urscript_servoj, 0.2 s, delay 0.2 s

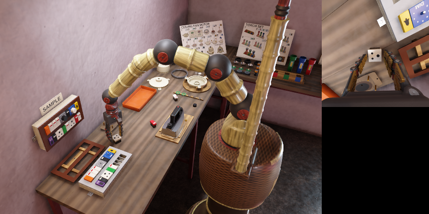R joints -10 38 30 71 0 40 36, 690 112 46, 0 0 -100, 44 90 0, 58. Torso joints 264. Base. Camera -47 1026 1122, 35 -72 -61, -90 -44 0
servoj([-0.1681, 0.6653, 0.5297, 1.2378, -0.0044, 0.6989, 0.6243])
rq_move(143)
set_torso([0.264])
set_base([0.000, 0.000, 0.0000])

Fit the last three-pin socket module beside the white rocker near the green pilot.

servoj([-0.1684, 0.6668, 0.5300, 1.2369, -0.0041, 0.6967, 0.6245])
rq_move(192)
set_base([0.000, 0.000, 0.0002])
